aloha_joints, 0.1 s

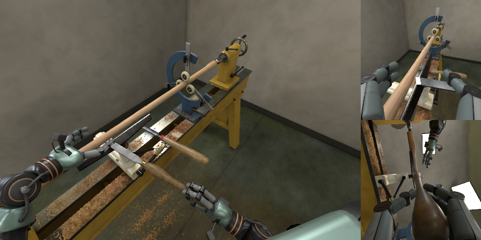R joints -47 6 119 -54 47 58, 322 -104 1114, 74 66 15, -7 -15 99, 12, tips 0 -16 144, 12 13 145, -12 15 145. L joints 0 16 125 -130 59 -120, 550 144 1208, 74 -59 -33, -64 -77 -4, 90, tips 0 55 146, 12 -53 146, -12 -52 147. Torso joints 896. Base. Head -17 46. Camera 129 -24 1659, 66 -21 -72, -29 -96 0
[-0.003, 0.273, 2.177, -2.267, 1.024, -2.097, 0.72, 0.000, 0.055, 0.146, 0.012, -0.053, 0.146, -0.012, -0.052, 0.147, -0.817, 0.107, 2.075, -0.937, 0.813, 1.016, 0.10, 0.000, -0.016, 0.144, 0.012, 0.013, 0.145, -0.012, 0.015, 0.145, 0.896, 0.000, 0.000, 0.000, -0.299, 0.801]

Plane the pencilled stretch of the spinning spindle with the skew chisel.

[0.174, 0.267, 2.054, -2.196, 1.241, -2.185, 0.72, 0.000, 0.054, 0.146, 0.012, -0.053, 0.146, -0.012, -0.052, 0.147, -0.815, 0.105, 2.071, -0.930, 0.819, 1.009, 0.00, 0.000, 0.000, 0.137, 0.012, -0.003, 0.136, -0.012, -0.006, 0.134, 0.896, 0.000, 0.000, 0.000, -0.299, 0.800]
